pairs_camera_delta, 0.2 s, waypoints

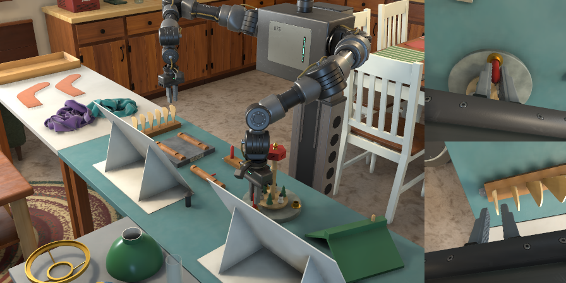R -180 -191 2046, 1 89 46, -77 30 -56, 20. L 139 185 1474, 1 89 46, -57 -37 73, 13. Base. Camera 912, -1 -89 -46

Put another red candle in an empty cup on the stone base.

R: position x=+0 y=+0 z=+0 | L: position x=+1 y=+1 z=+0 rotation rx=+0.1 ry=+0.0 rz=+0.0 grip=+15 | base forward=+0 left=+0 turn_left=+0.0
